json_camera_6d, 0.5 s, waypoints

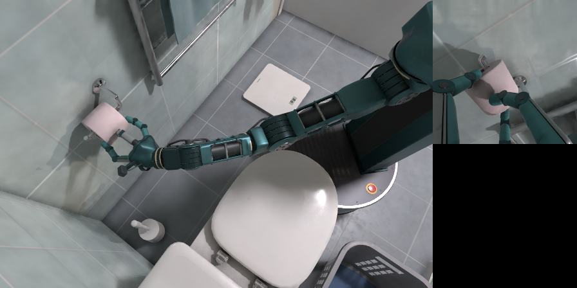R -293 -43 809, -80 -58 17, 54 -81 -23, 73, tips 0 -56 152, -19 -11 134, -50 29 153. Camera 988, 1 -37 -93
{"arm": {"position": [-0.293, -0.043, 0.809], "rotation": [-0.268, 0.097, -0.958, 0.535, -0.812, -0.232], "gripper": 0.073, "thumb": [0.000, -0.056, 0.152], "index": [-0.019, -0.011, 0.134], "middle": [-0.050, 0.029, 0.153]}}

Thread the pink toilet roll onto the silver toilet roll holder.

{"arm": {"position": [-0.293, -0.043, 0.809], "rotation": [-0.268, 0.100, -0.958, 0.535, -0.812, -0.234], "gripper": 0.124, "thumb": [0.000, -0.083, 0.152], "index": [0.046, 0.027, 0.153], "middle": [-0.073, 0.042, 0.152]}}
